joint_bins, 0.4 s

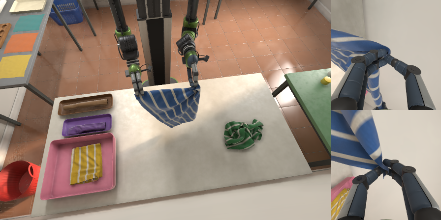R joints -10 3 132 -3 -89 3, 619 -140 463, 99 10 -7, 7 1 100, 0, tips 0 -6 145, 12 2 148, -12 3 147. L joints -19 -4 128 134 25 36, 614 115 466, 91 1 -41, 41 -4 91, 0, tips 0 5 142, 12 -7 146, -12 -3 144. Torso joints 766. Base. Camera 1011 -73 1057, -44 5 -90, 15 99 -1

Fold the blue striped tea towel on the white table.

124 130 127 123 125 129 0 128 128 128 128 128 128 128 128 128 131 120 120 118 102 129 0 128 128 128 128 128 128 128 128 128 128 128 128 128
